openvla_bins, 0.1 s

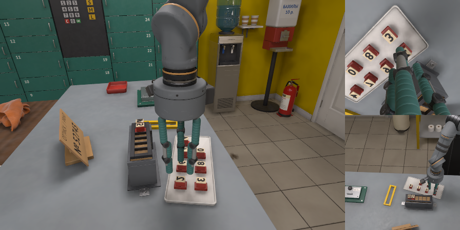R 18 112 488, 2 89 46, -9 46 -88, 38. Camera 1265, -2 -89 -45

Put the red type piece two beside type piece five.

129 132 129 128 128 128 77
